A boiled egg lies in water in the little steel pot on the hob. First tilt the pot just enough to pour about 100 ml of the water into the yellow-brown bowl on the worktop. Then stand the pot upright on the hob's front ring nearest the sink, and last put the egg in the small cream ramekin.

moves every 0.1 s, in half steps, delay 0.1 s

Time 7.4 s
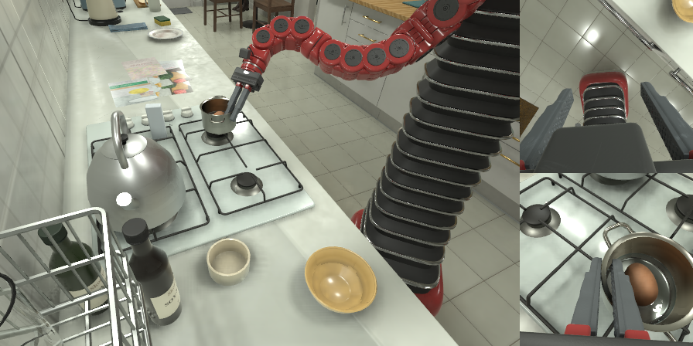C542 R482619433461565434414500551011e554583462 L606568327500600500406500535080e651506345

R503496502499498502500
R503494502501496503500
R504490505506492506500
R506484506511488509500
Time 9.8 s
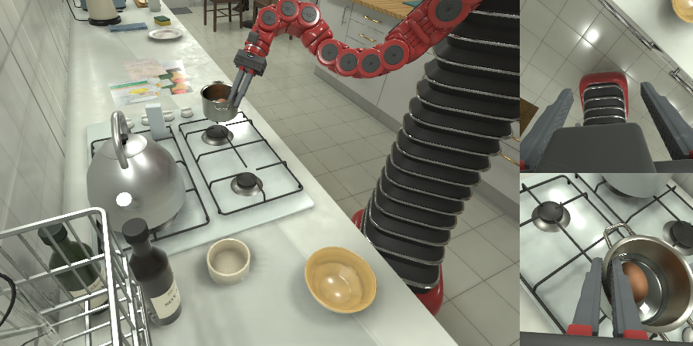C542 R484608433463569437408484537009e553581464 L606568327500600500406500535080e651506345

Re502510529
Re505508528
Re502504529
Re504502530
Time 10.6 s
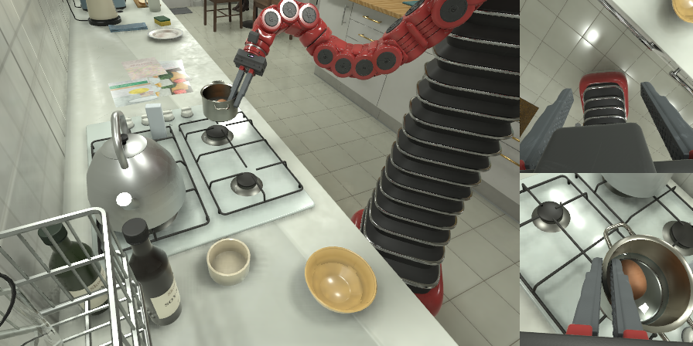C542 R484608433463569437408484537009e554583474 L606569327500600500406500535080e651506345

R530492459498502499500e517508491 L525496480500492500500
R544492438497502498500e524516477 L530496475499492502500
R557490415497502498500 L535498471499490502500
R568490396495502497500 L537498470500490500500
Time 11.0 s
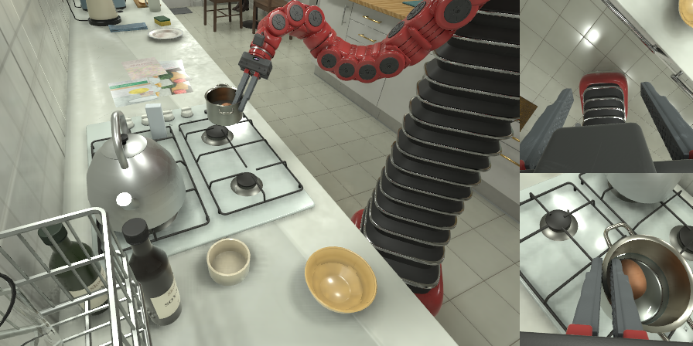C542 R489607425463568437409485538009e557584473 L609568323500600500405500532080e653506343

R574492385496502495500 L537498470500490500500
R578492381494502494500 L537496470500490500500
R578490378494502494500 L536498472500492500500
R579490379493504496500 L534498476500492500500
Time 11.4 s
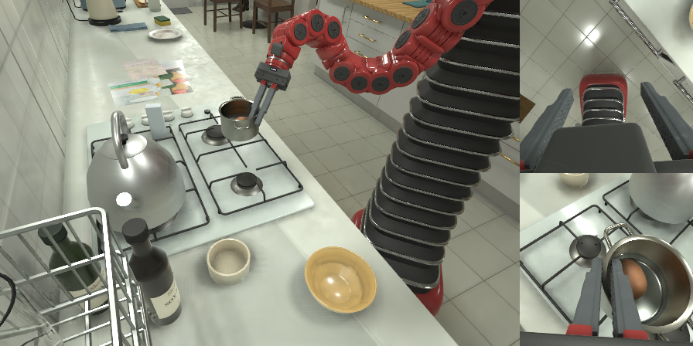C542 R500607407463568437409489540009e563589462 L615568318500600500404500526080e657507341

R578488378493504496500e539516419 L530498480500492500500
R579490379493502496500 L525498484
R578490378494502494500
R579488379493502496500
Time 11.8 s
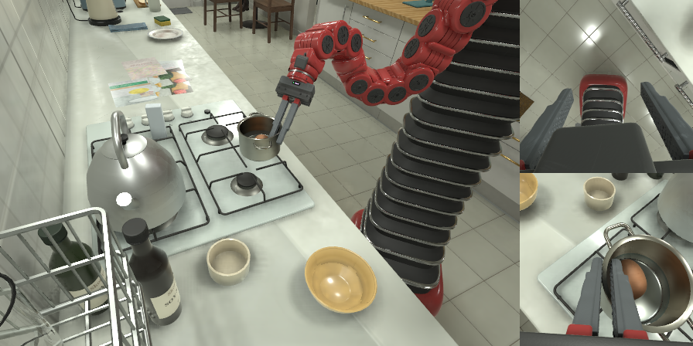C542 R513606386464567435410493543009e570592448 L619569314500600501403500522080e661507339

R579490379496504495500
R579490379496504495500e537504422
R579488379495504497500e533500425
R578488381493502496500
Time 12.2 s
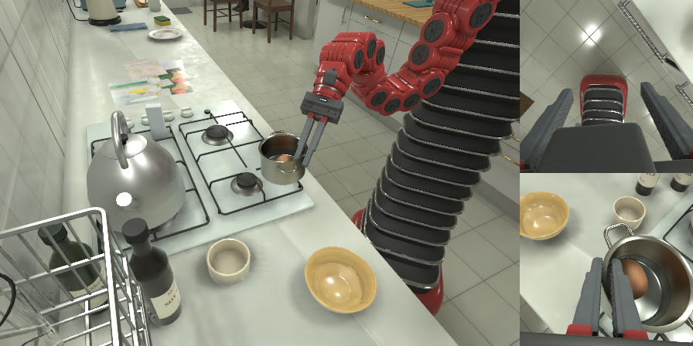C542 R525605366465567435411497545009e577593435 L619569314500600501403500522080e661507338

R578490381493502496500e547502409 L503496502
R578490381494502494500e562500390
R579490379496504495500e579496377
R581488380496504495500e588490375
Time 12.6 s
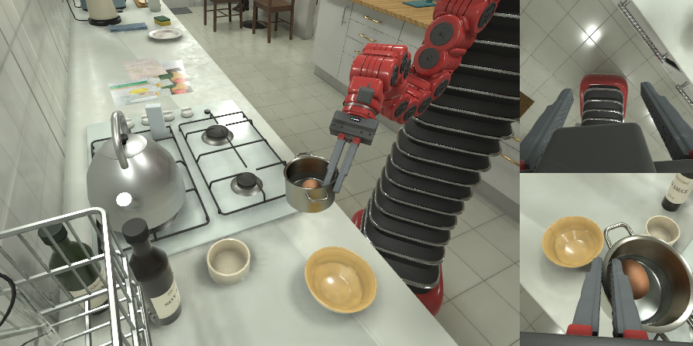C542 R537604346466565433411502546009e583594421 L619568314500600501403500522080e661507338

R581488380495504497500e596484378
R578488381493504496500e602478383
R577490380491504492500e604468389
R576496382488504484500e600458400
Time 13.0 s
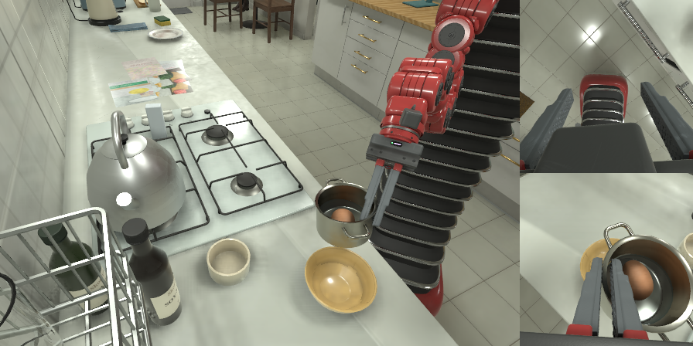C542 R550603326466564431413506548009e598592401 L620568314500600501403500522080e661507338

R571498386483504477500e588450417
R562496397479504472500e567444434
R549494417478502474500e543450456
R535494442481500478500e524458474
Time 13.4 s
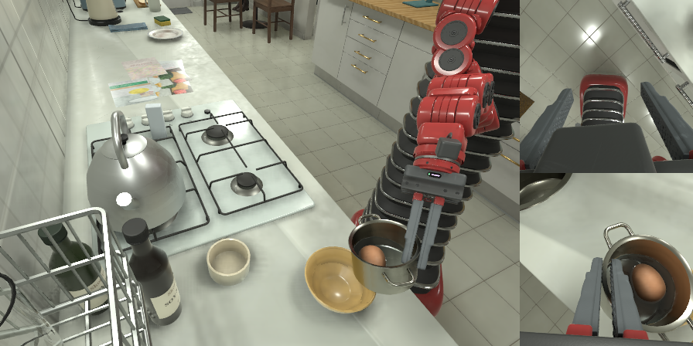C542 R561604307474562426416522549009e613584386 L620568314500600501403500522080e662506339

R520492465486500483500e508470486
R509492480490502490500e501478489
Re498490495
hold
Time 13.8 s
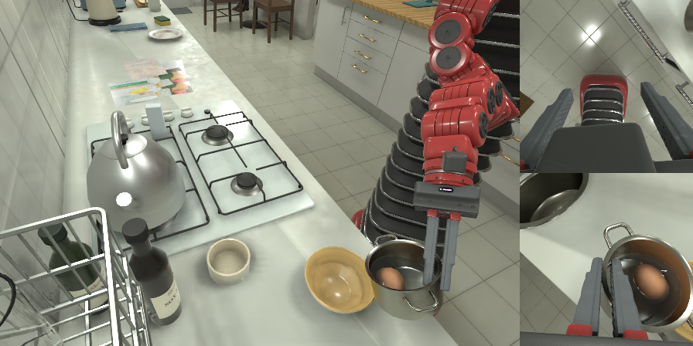C542 R565604300479559422418533547009e617579383 L620568314500600501403500522080e662506339

R499494502500500500500
hold
hold
hold
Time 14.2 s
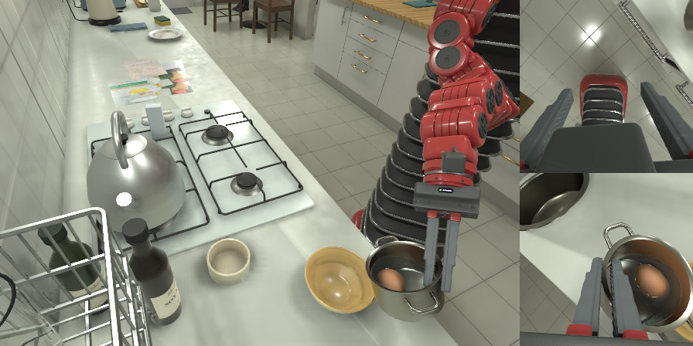C542 R564603300479558421419535547009e617578383 L620568314500600501403500522080e662506339

hold
hold
L504498505
hold
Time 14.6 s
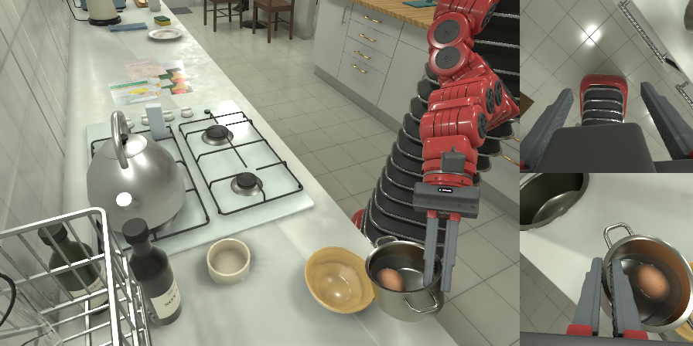C542 R564603300479558421419535547009e617578383 L620568314500600501403500522080e662506339

hold
hold
hold
hold
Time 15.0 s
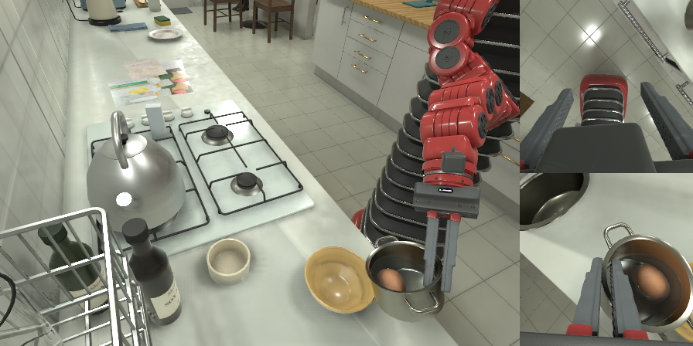C542 R564603300480558421419535547009e617578383 L620569314500600501403500522080e662507339

hold
hold
hold
hold
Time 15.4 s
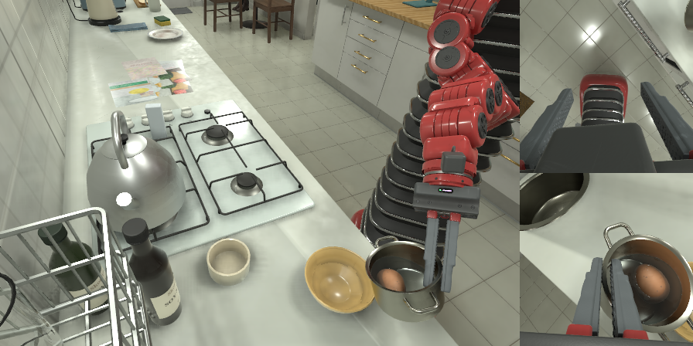C542 R564603300480558421419535547009e617578383 L620569314500600501403500522080e662507339

hold
hold
hold
hold
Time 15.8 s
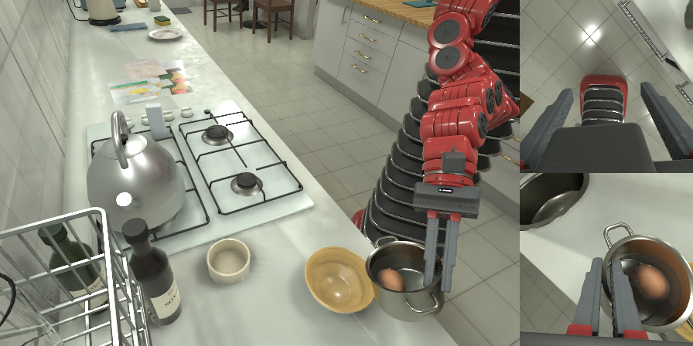C542 R564603300480558421419535547009e617578383 L620569314500600501403500522080e662507339

hold
hold
hold
hold
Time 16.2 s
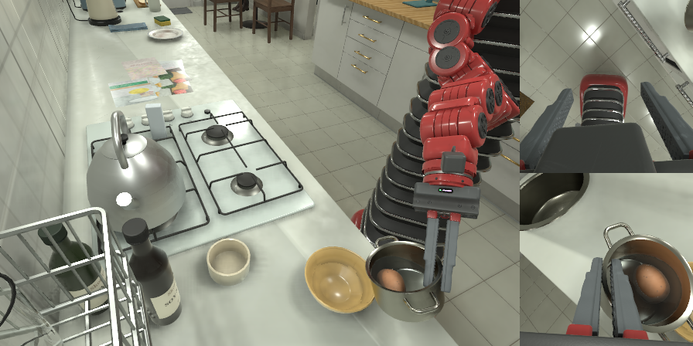C542 R564603300480558421419535547009e617578383 L620569314500600501403500522080e662507339

hold
hold
hold
hold
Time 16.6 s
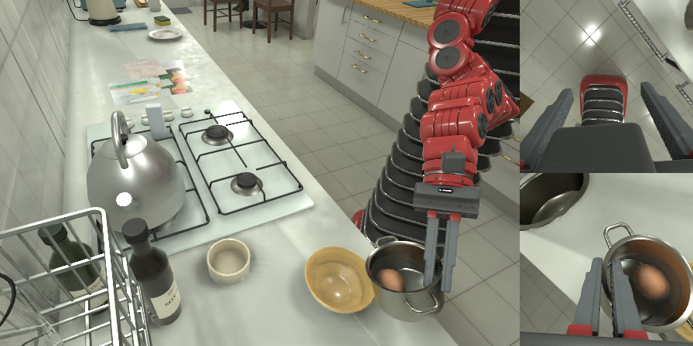C542 R564603300480558421419535547009e617578383 L620568314500600501403500522080e662507339

hold
hold
hold
hold
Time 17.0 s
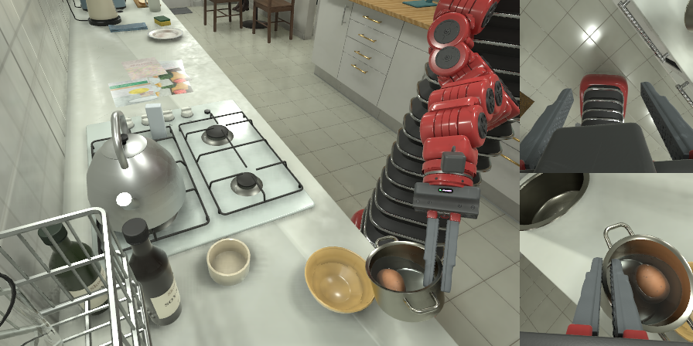C542 R564603300480558421419535547009e617578383 L620569314500600501403500522080e662507339

hold
hold
hold
hold
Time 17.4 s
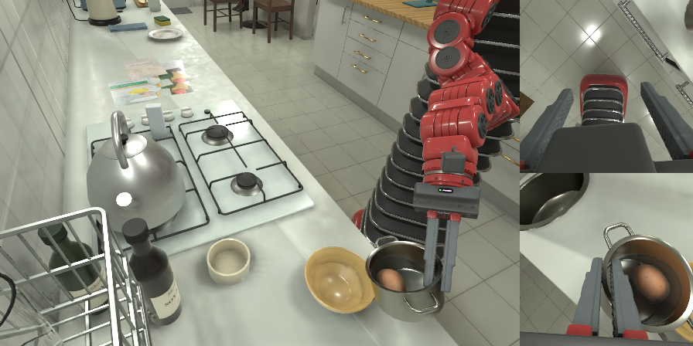C542 R564603300480558421419535547009e617578383 L620568314500600501403500522080e662507339

hold
hold
hold
hold
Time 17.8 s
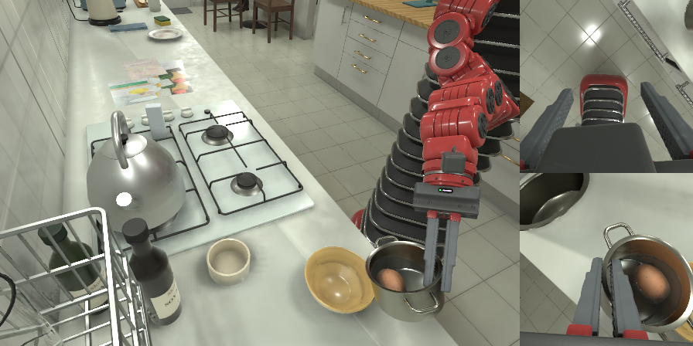C542 R564603300480558421419535547009e617578383 L620568314500600501403500522080e662507339

hold
hold
hold
hold
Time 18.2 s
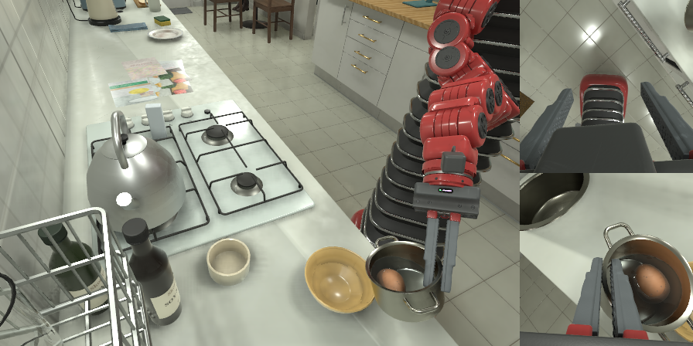C542 R564603300480558421419535547009e617578383 L620569314500600501403500522080e662507339

hold
hold
hold
hold
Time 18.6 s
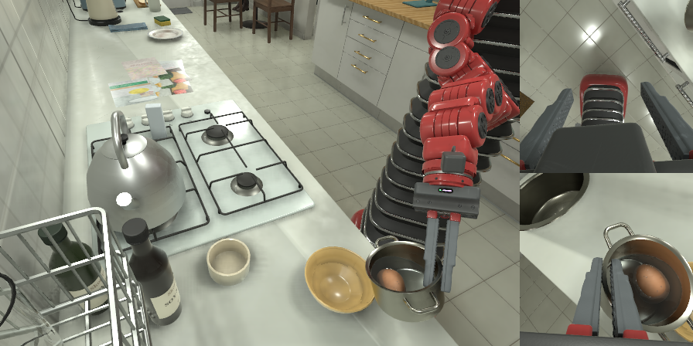C542 R564603300480558421419535547009e617578383 L620569314500600501403500522080e662507339

hold
hold
hold
hold
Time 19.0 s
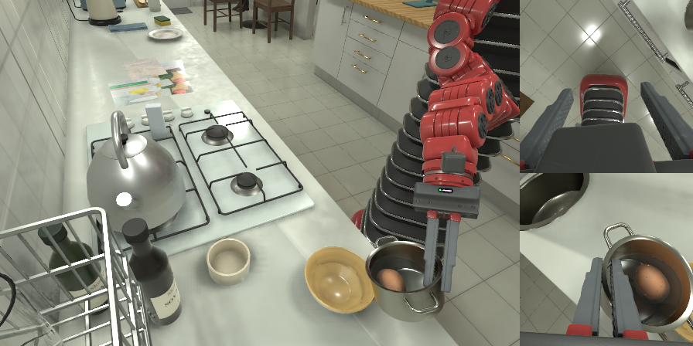C542 R564603300480558421419535547009e617578383 L620568314500600501403500522080e662507339

hold
hold
hold
hold
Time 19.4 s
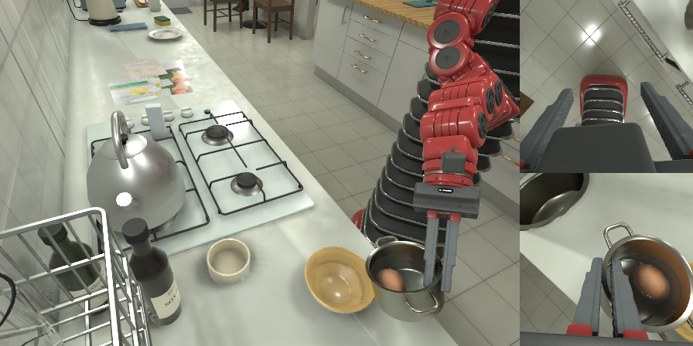C542 R564603300480558421419535547009e617578383 L620568314500600501403500522080e662507339

hold
hold
hold
hold
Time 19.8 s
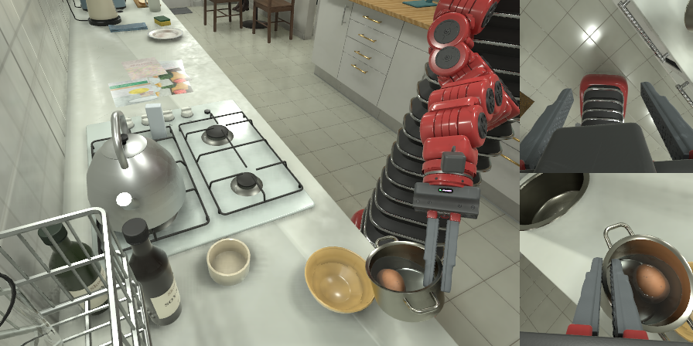C542 R564603300480558421419535547009e617578383 L620569314500600501403500522080e662507339

hold
hold
hold
hold
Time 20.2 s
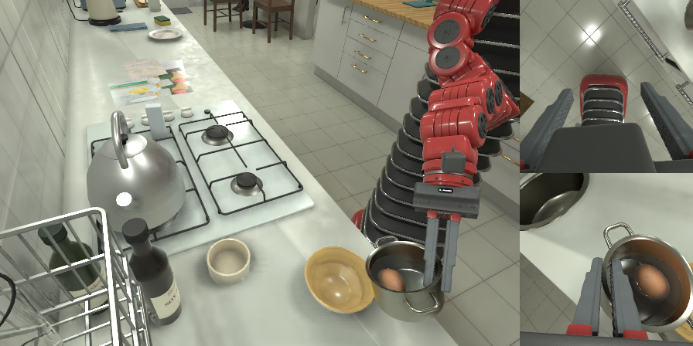C542 R564603300480558421419535547009e617578383 L620568314500600501403500522080e662507339

hold
hold
hold
hold
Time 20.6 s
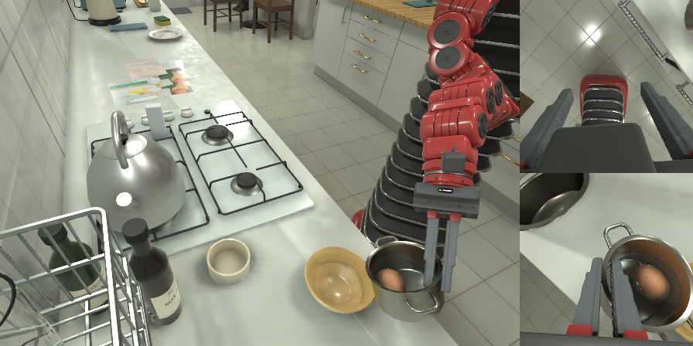C542 R564603300480558421419535547009e617578383 L620569314500600501403500522080e662507339

hold
hold
hold
hold
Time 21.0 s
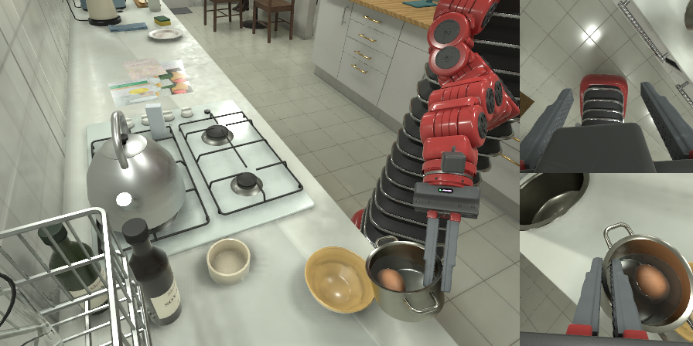C542 R564603300480558421419535547009e617578383 L620569314500600501403500522080e662507339

hold
hold
hold
hold
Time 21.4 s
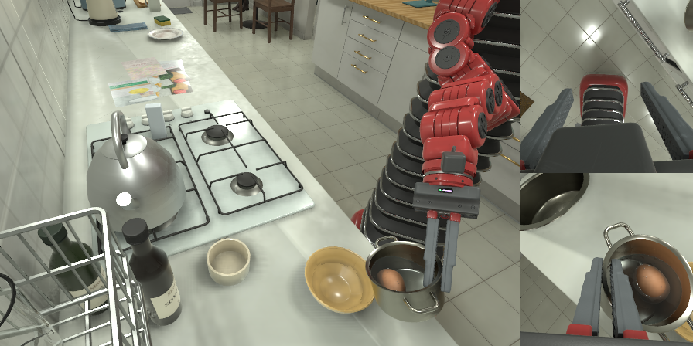C542 R564603300480558421419535547009e617578383 L620568314500600501403500522080e662507339

hold
hold
hold
hold
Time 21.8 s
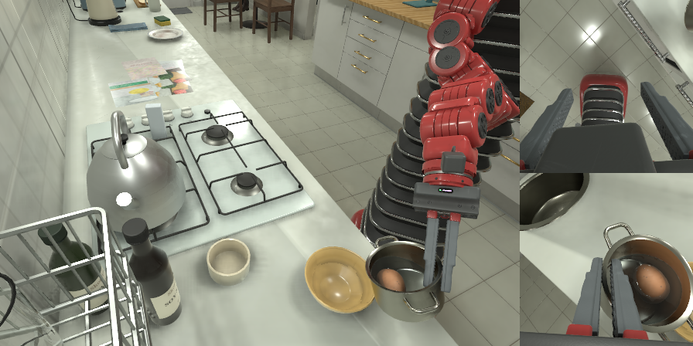C542 R564603300480558421419535547009e617578383 L620569314500600501403500522080e662507339

hold
hold
hold
hold
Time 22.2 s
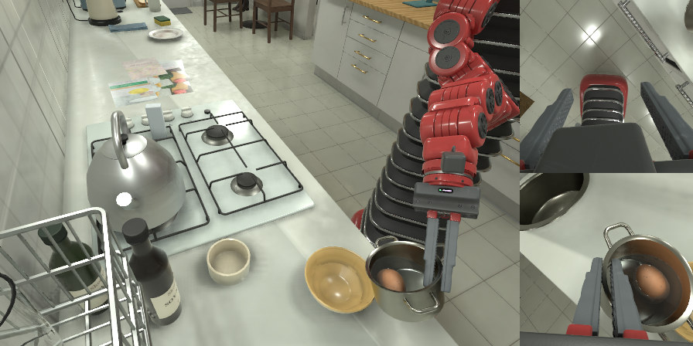C542 R564603300480558421419535547009e617578383 L620569314500600501403500522080e662507339

hold
hold
hold
hold
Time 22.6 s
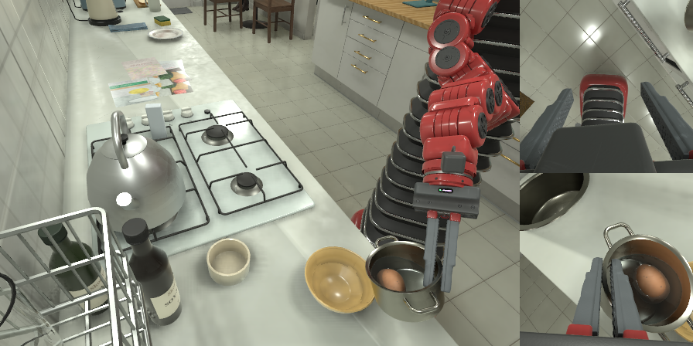C542 R564603300480558421419535547009e617578383 L620569314500600501403500522080e662507339

hold
hold
hold
hold
